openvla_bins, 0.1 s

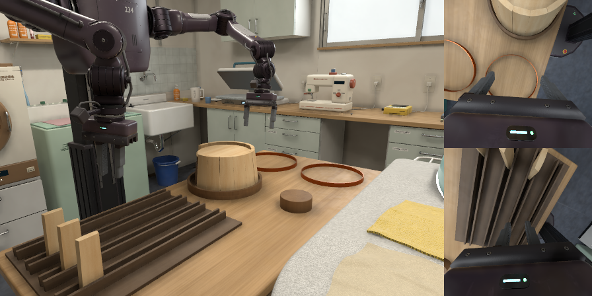R -255 52 716, -7 95 29, -97 -14 21, 30. L 143 -92 1213, -9 99 8, -84 -12 53, 100. Base. Camera 401, -3 -97 -26

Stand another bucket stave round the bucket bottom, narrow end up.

114 134 113 129 146 134 70 128 128 128 128 128 128 233 128 128 128
